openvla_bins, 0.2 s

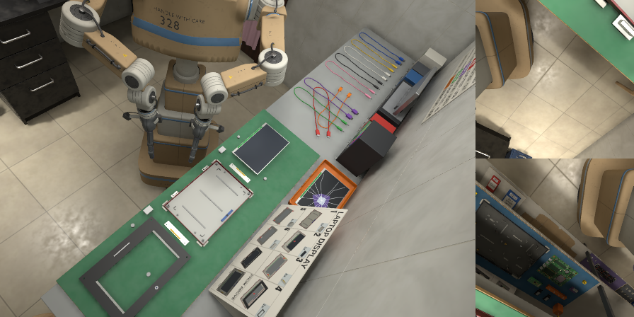R -312 -82 1074, -7 49 87, 3 -87 50, 126, tips 0 -85 140, 0 84 140. L -175 -66 1099, -34 45 82, -3 87 -49, 126, tips 0 85 139, 0 -85 140. Base. Camera 1012, 21 -48 -85

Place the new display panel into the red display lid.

128 128 128 128 128 128 255 128 128 128 128 128 128 128 128 128 128 128 128 255 128 128 128 128 128 128 129 122 141
